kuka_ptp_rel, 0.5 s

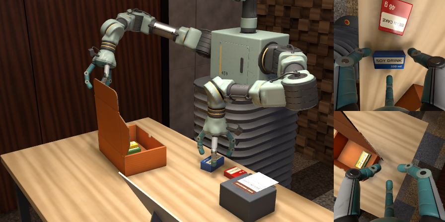R joints 119 54 -114 104 -105 69 -53, 579 -269 227, 45 21 -87, -6 -96 -26, 44, tips 0 -30 147, 26 15 146, -26 15 147. L joints 91 47 -103 130 112 -96 -24, 375 195 48, 0 0 -100, 73 68 0, 92, tips 0 54 147, 47 -27 147, -47 -27 147. Torso joints 295. Base. Camera 1233 1084 657, -56 -76 -34, -80 59 -1

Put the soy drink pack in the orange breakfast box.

R: GRIP(43.8)
L: PTP_REL {A1 -2.83, A2 -0.32, A3 -0.38, A4 -0.97, A5 -3.37, A6 1.02, A7 -0.52}
L: GRIP(92.2)
